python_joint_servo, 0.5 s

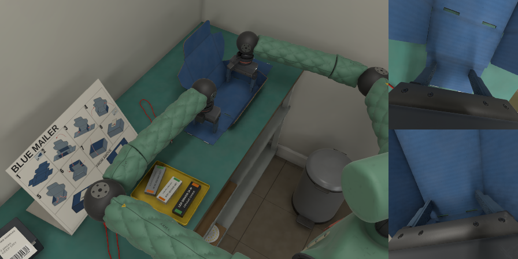R joints 75 51 -71 90 86 -96 -72, 846 -352 16, -3 9 -99, 94 34 0, 100. L joints 85 22 -86 99 84 -86 9, 754 -85 17, 4 -10 -99, -92 -39 0, 76. Torso joints 462. Base. Camera 36 543 1127, 50 -40 -77, -62 -79 1
right.servo_j([1.314, 0.889, -1.236, 1.576, 1.499, -1.667, -1.258])
right.gripper.move(0.100)
left.servo_j([1.478, 0.388, -1.497, 1.723, 1.466, -1.509, 0.156])
left.gripper.move(0.076)
torso.move(0.462)
base.move(0.000, 0.000, 0.000)

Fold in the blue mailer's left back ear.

right.servo_j([1.298, 0.889, -1.241, 1.570, 1.491, -1.648, -1.266])
left.servo_j([1.445, 0.438, -1.440, 1.718, 1.360, -1.349, 0.416])
left.gripper.move(0.024)
